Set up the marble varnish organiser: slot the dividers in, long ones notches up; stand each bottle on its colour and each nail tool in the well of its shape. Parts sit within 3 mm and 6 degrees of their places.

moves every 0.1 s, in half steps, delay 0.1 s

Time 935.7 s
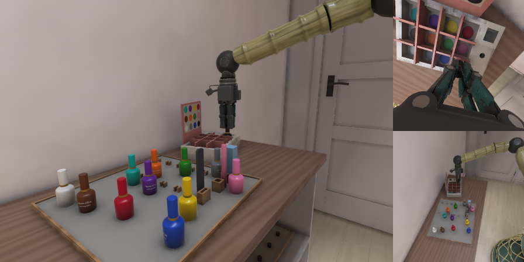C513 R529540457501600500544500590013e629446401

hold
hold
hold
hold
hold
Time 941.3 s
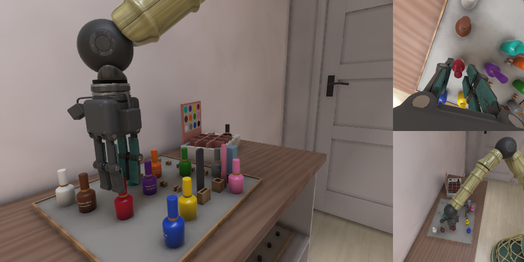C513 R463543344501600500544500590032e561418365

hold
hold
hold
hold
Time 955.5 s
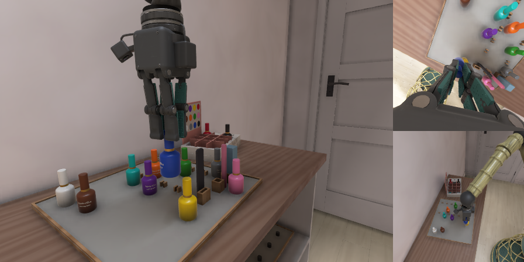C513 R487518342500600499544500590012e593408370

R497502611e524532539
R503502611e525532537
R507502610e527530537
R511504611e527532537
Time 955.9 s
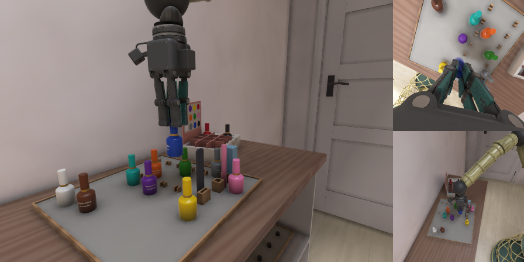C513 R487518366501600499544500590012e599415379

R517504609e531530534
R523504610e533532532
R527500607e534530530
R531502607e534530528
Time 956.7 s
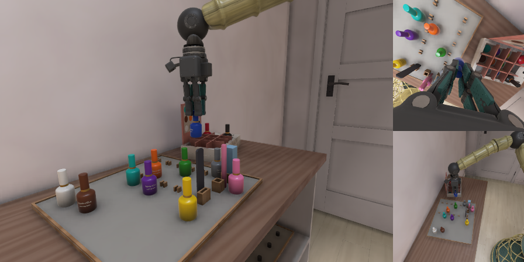C513 R502520415500600499544501590012e615429392

R554502598e543532520
R560502595e545530518
R563504588e545530518
R562510584e543532518
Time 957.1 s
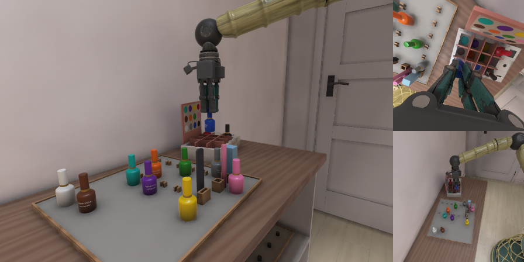C513 R513521434500600499544501590012e626437396

R552522568e532530516
R539532547e522526513
R519530524e509518509
R505522505
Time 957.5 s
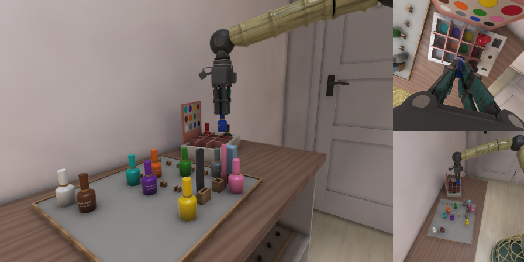C513 R524527447500600499544500590012e631442399

R499510496
hold
hold
hold
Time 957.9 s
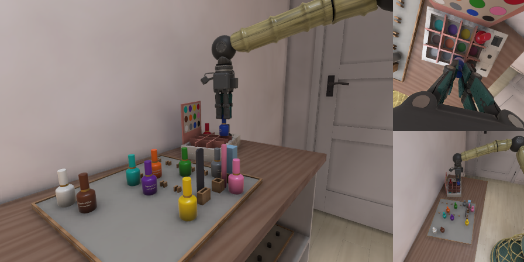C513 R524528447501600500544500590012e631443399

hold
hold
hold
hold
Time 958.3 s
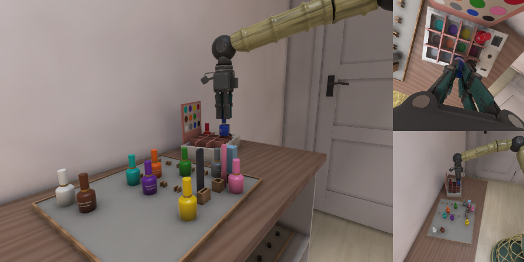C513 R524529447501600500544500590012e631443399

hold
hold
R500498498
hold
hold
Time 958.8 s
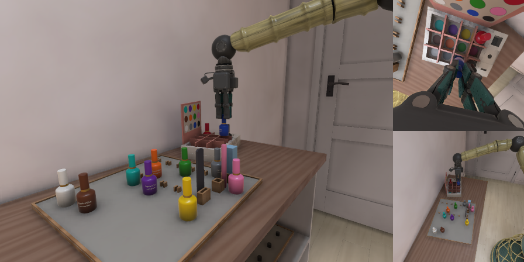C513 R524528447501600500544500590012e631443399

R497502496
R497510496
R500520498
R500526498
R500534498
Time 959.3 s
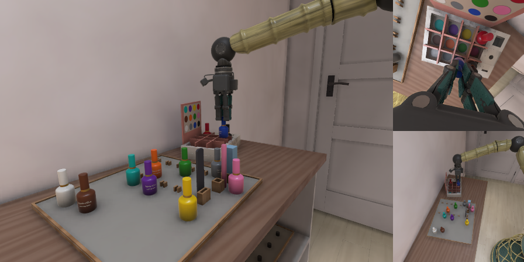C513 R524532447501600500544500590012e630444400

R500536498e497516508
R500530498
R500520500
hold
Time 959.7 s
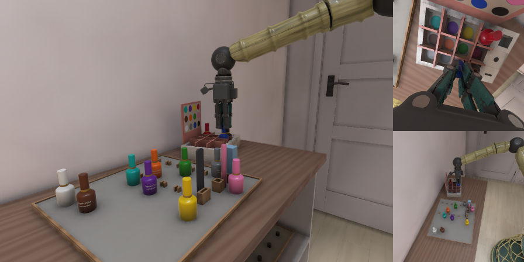C513 R524539447501600500544500590012e629446401

hold
hold
R502500498500500500514
hold
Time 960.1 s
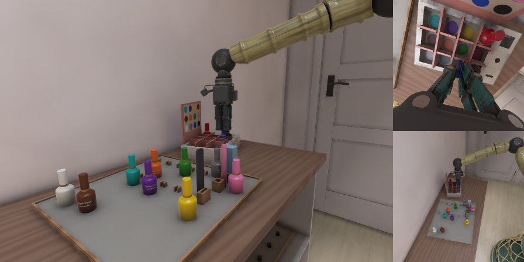C513 R524540447501600500544500590012e629446401

R500498498
hold
hold
hold
R500486498
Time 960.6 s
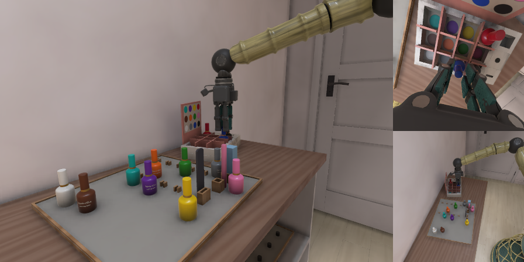C513 R524540447501600500544500590026e629446401

R499474496
R494464489
R487462478500500500505
R469470450e484478490
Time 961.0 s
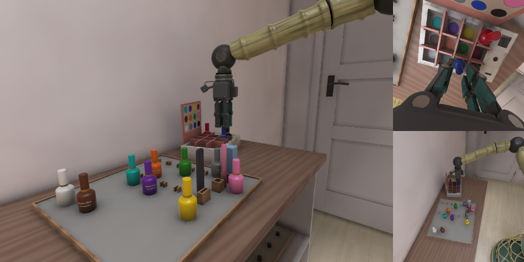C513 R523534445500600500544500590027e629443400

R455482423e474474487
R447492410e464470485
R445496407e457470484
R445498407e455470484
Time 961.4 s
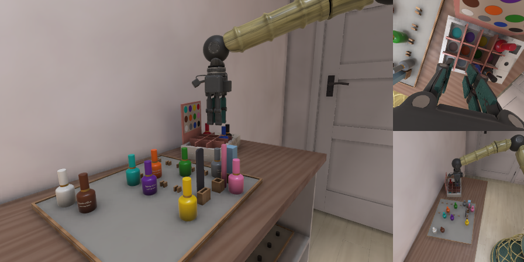C513 R513531430501600500544500590031e622437397

R447498406500500500500e453472482
R444496405e449472479
R445498407e447474479
R445500407e444474477
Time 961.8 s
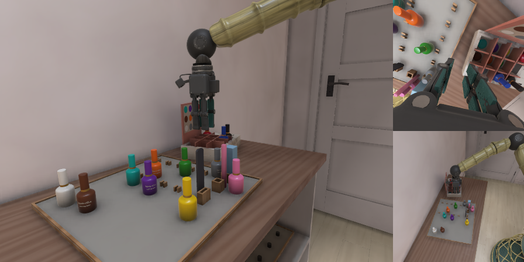C513 R499531407501600501544499590031e611430392

R449506412e444478477
R460512431e453486482
R471518452e464494491
R486522474
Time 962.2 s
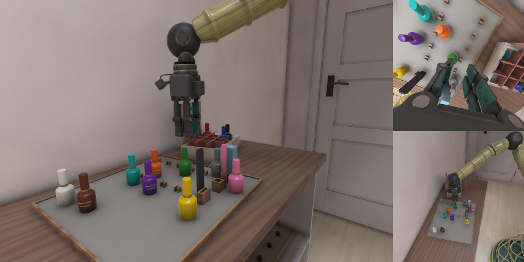C513 R491533393501600501544499590031e600426388

R497522492
R500512500
hold
hold
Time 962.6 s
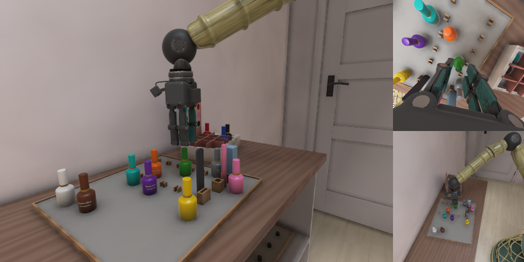C513 R490536391501600500544500590031e598427388

hold
R500500500
hold
R500500500
R500502500
hold
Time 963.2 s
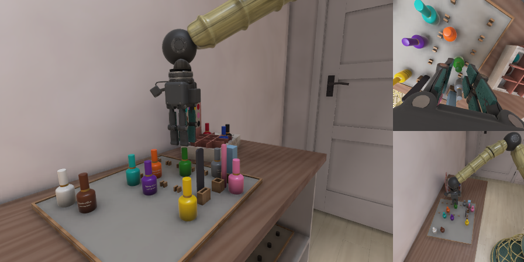C513 R490536391501600500544500590031e598427388

R500500500
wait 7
R500498498
hold
hold
hold
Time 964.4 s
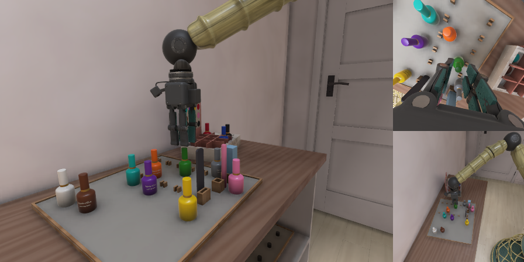C513 R490536391501600500544500590031e598427388

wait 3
R502508498
R502518498
R500524500
R500524500
R500520498
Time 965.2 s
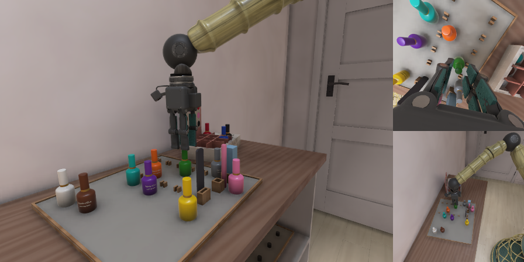C513 R490540391501600500544500590031e597428389

R500514498
R500508498
Re503508506
hold
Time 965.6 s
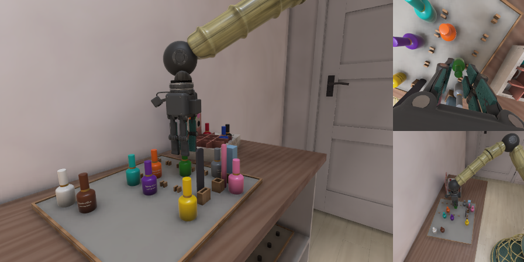C513 R490543391501600500544500590031e596429390

R500498500500500500469
hold
hold
hold
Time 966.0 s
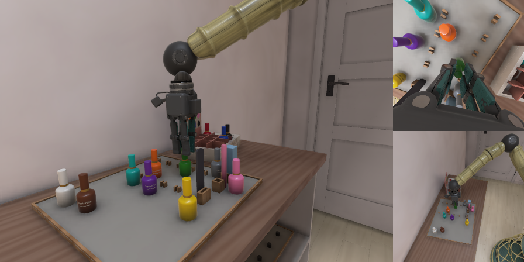C513 R490543391501600500544500590013e596430390

hold
hold
R500486498
R502472500
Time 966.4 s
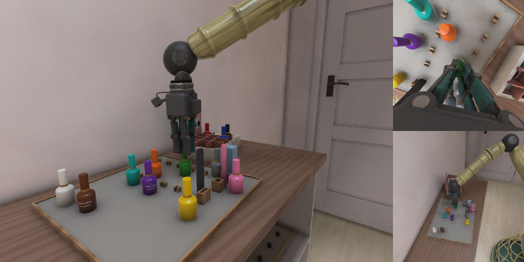C513 R490543391501600500544500590012e597429390

R505450507
R509438521
R517440548e539500507
R529454575e547514518
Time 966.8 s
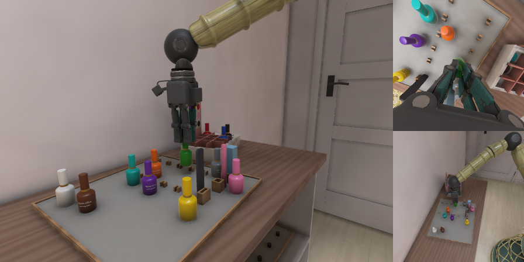C513 R491532395501600500544500590012e603427389

R535472592e545520520
R538482598e541522521
R538486600e537524519
R538486602e531524518
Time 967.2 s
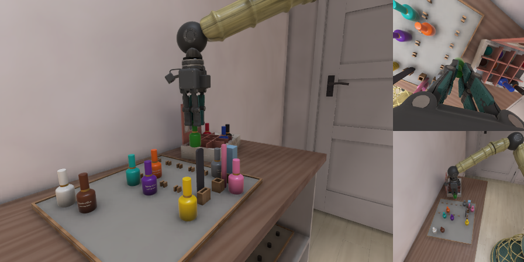C513 R499526414501600499544500590012e613432394

R538490602e527526517
R538490600e523524517
R538492600e518524516
R535494594e512524514
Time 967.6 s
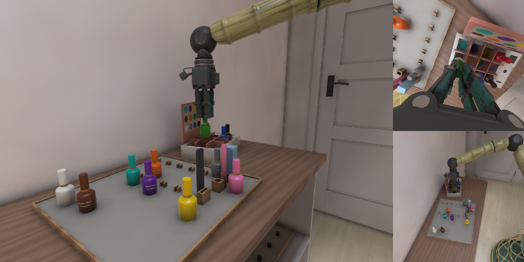C513 R508524437501600499544500590012e618438397

R529504575e506522511
R520514554e501518510
R510518527
R503518508
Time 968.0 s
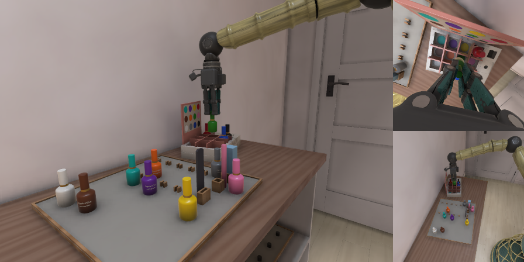C513 R514526452501600499544500590012e619442400

R500512498
hold
hold
hold
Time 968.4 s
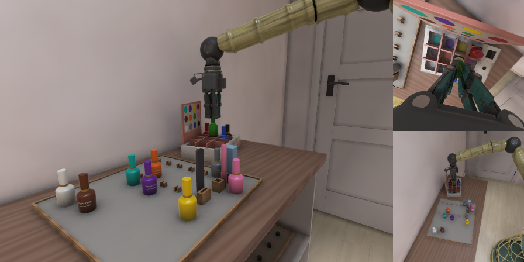C513 R514529452501600500544500590012e619443400

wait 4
R500502498
R500508498
R500520498
R500528498
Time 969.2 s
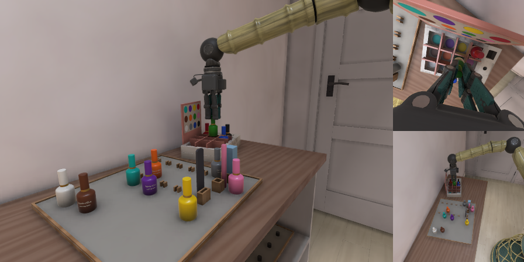C513 R514531452501600500544500590012e618443400

R500534498
R500536500
R500528500e499516508
R500518498
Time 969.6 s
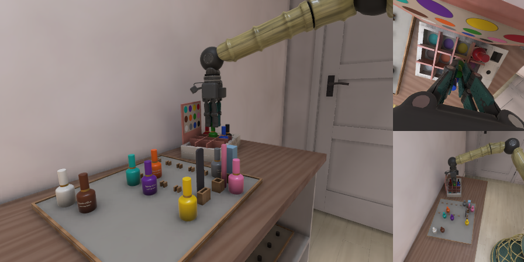C513 R514539452501600500544500590012e617446401

R500508498
hold
hold
R500500498500500500514
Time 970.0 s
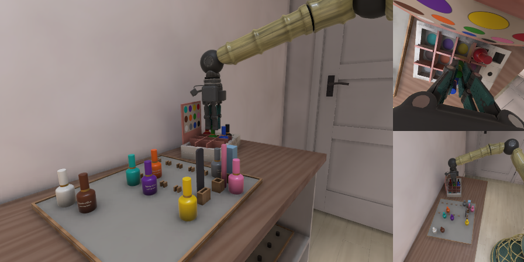C513 R514540452501600500544500590012e617446402

hold
hold
hold
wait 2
R500486500
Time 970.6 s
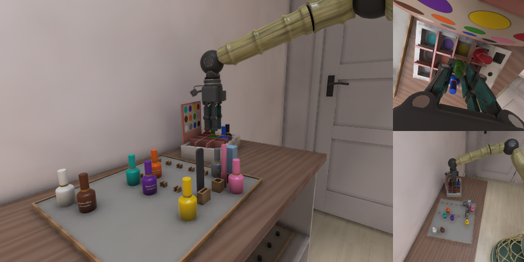C513 R514540452501600500544500590027e617446402

R499472496500500500505
R498462484
R495460466
R489468437e511476488
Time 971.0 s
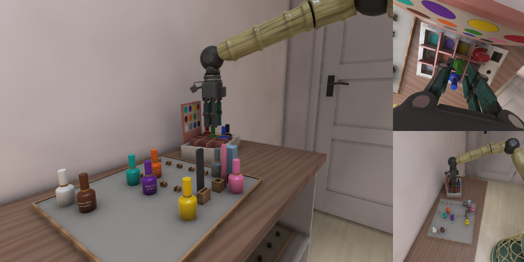C513 R514534450501600500544500590031e619443400

R483478407e510472484
R481486394e506470483
R483488389e501470482
R483490389e498470482
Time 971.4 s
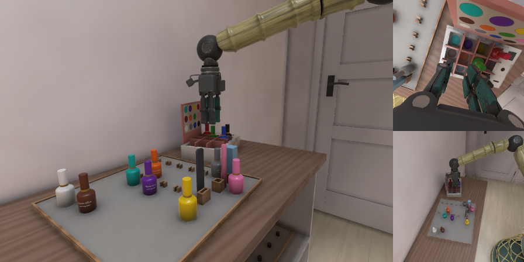C513 R510530430501600501544499590032e620436396

R483492391e491470481
R481492390e487470480
R480492388e483468478
R481492390e479468479
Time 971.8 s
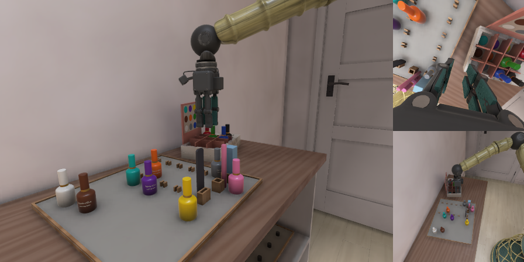C513 R506528407501600501544499590032e618429392

R481492392e477468477
R483494391e472468474
R481492390e468468472
R481492390e466468470
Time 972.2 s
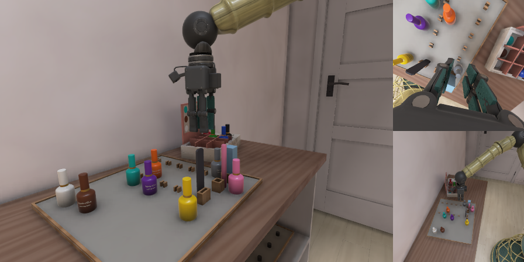C513 R502527384501600501544499590032e611422386

R481492392e463468469
R483494389e459466465
R481496390e455468464
R481506396e451474464
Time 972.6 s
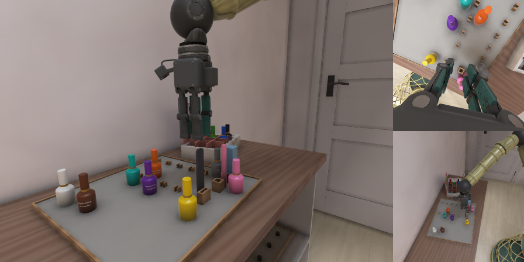C513 R497525360501600501544499590032e602414378

R483518405e449480467
R486536431e451492479
R492548459e456502492
R496544482e470508500
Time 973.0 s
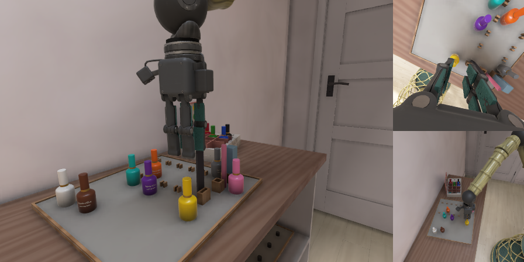C513 R494531343501600501544499590032e591411373

R499528496
R502512498
hold
R498500500
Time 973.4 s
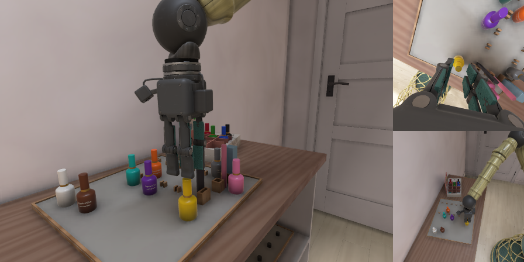C513 R494536342501600500544500590032e589412373

hold
R500500500
hold
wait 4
R500508500
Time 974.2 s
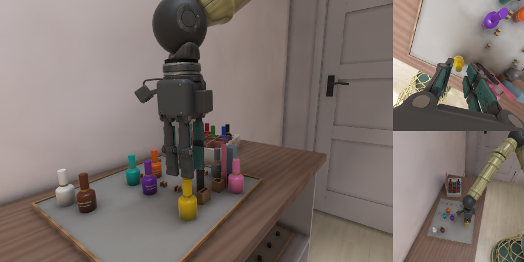C513 R494536342501600500544500590032e589412373

R500518500
R500526500
R500526500
R500522498
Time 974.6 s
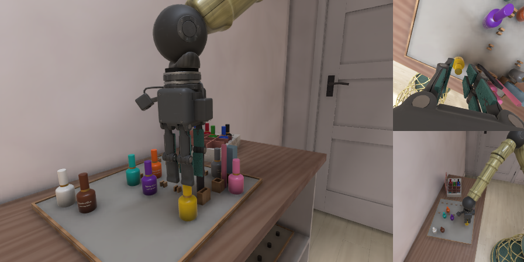C513 R494541342501600500544500590032e587413373

R500514498
hold
R500502500
R500500500500500500469
